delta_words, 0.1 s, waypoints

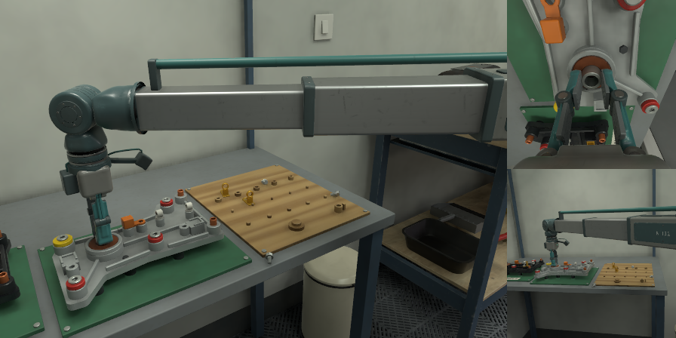R -283 385 637, 0 100 0, 55 0 -83, 24. Base. Camera 464, -1 38 92, 100 1 0

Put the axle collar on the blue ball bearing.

R down 4 near 1 tipaway 0 close 24 B500500500
